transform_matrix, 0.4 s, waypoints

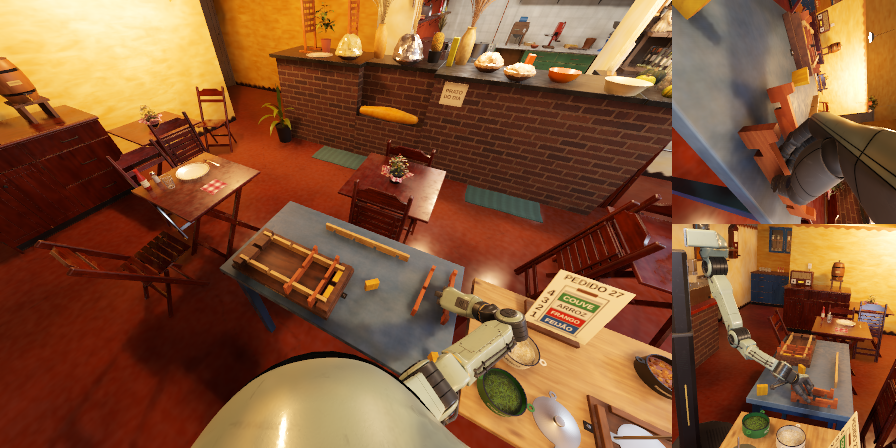R 451 -500 34, 47 -35 -81, 58 81 -1, 13, tips 19 38 149, 31 69 150, 8 71 150, -14 48 79. Base. Head -7 46. Camera 110 -10 887, 69 -8 -72, -12 -99 0
matrix: -0.661 0.582 0.473 0.451 0.468 0.813 -0.347 -0.500 -0.587 -0.008 -0.810 0.034; gripper: 0.013; thumb: 0.019 0.038 0.149; index: 0.031 0.069 0.150; middle: 0.008 0.071 0.150; ring: -0.014 0.048 0.079
base: 0.000 0.000 0.000
head: -0.122 0.803

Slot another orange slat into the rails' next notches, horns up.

matrix: -0.661 0.583 0.473 0.451 0.468 0.813 -0.347 -0.501 -0.587 -0.008 -0.810 0.034; gripper: 0.000; thumb: 0.022 0.064 0.140; index: 0.029 0.059 0.146; middle: 0.007 0.058 0.145; ring: -0.014 0.048 0.075
